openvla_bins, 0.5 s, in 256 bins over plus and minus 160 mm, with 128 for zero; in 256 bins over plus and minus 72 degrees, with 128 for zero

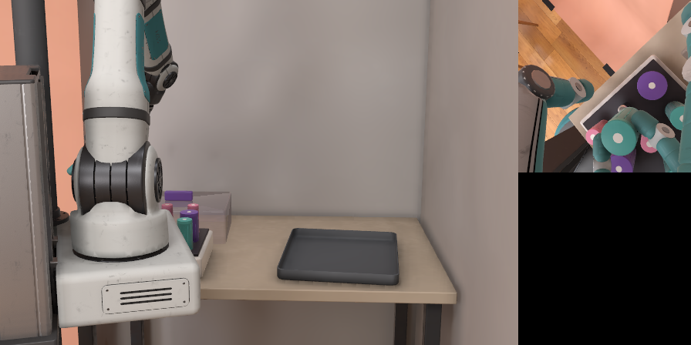R -333 -9 1624, -49 80 34, 84 55 -8, 47, tips 0 -29 144, 93 -30 143, 22 25 146, -22 26 146, -98 -31 142. Base. Camera 554, 0 -98 -22

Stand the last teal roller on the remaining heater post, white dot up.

114 139 129 126 123 128 52 128 128 128 128 128 128 128 128 128 128 128 128 128 128 128 128 128 128
